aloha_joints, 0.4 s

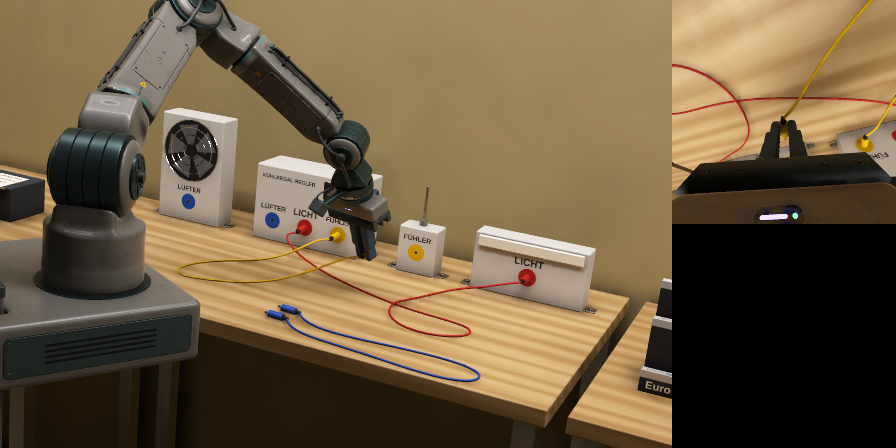R joints -48 56 -52 103 82 38 -63, 645 126 79, 37 9 -93, -23 97 1, 11. Torso joints 544. Base. Camera -555 -1428 684, 56 78 -27, 82 -56 9
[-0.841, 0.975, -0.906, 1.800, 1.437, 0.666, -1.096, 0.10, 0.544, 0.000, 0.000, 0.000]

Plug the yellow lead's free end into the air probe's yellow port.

[-0.648, 1.127, -0.854, 1.432, 1.379, 0.834, -1.206, 0.00, 0.545, 0.000, 0.000, 0.000]
